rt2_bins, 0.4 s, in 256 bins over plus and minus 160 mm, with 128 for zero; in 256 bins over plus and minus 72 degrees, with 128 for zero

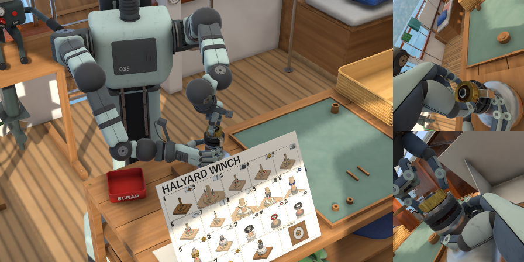R 497 183 122, -38 92 -7, 92 38 1, 45, tips 12 11 104, 18 68 105, 3 69 105, -10 70 102. L 498 187 188, 1 0 -100, 85 -53 0, 25, tips 13 -15 104, 13 -67 105, 5 -36 62, -8 -34 56. Base. Camera 1838 -141 1172, -79 16 -59, 20 98 0

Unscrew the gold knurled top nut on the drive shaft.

0 128 128 128 128 128 128 159 128 128 128 128 128 128 128 128 128 128 128 128 127 128 127 127 128 202 233 130 103 118 132 156 117 128 128 125 128 128 126 128 128 128
